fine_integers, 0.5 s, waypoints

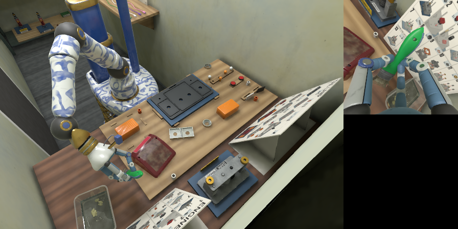R 586 -256 927, 70 31 -64, 46 -89 6, 9, tips 0 -24 146, 4 5 145, -6 4 145. Base. Camera 882 -289 1574, -49 37 -79, 63 78 -2
58575,-25575,92743,-26373,-6792,-12553,924,0,-2446,14552,360,490,14519,-594,428,14467,0,0,0

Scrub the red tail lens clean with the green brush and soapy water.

55162,-13855,92743,-25572,-9438,-10646,3921,0,1121,12380,-3218,-1899,10322,2971,-1731,10507,-5,-23,-2
